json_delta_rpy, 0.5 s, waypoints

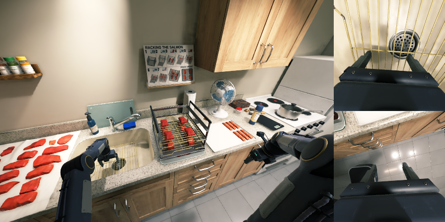R 376 -552 311, 26 0 -97, 0 -100 0, 75. L 650 362 63, 0 0 -100, 17 -98 0, 104. Base. Head -8 32. Camera 63 -13 887, 84 -12 -53, -14 -99 0

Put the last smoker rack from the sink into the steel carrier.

{"right": {"position": {"x": -0.2, "y": -0.1, "z": -0.2}}, "left": {"position": {"x": -13.1, "y": 0.4, "z": 170.0}, "rotation": {"roll": -0.6, "pitch": -0.3, "yaw": 2.5}, "grip": 0.86}, "base": {"forward": -0.2, "left": 0.1, "turn_left": 0.0}}
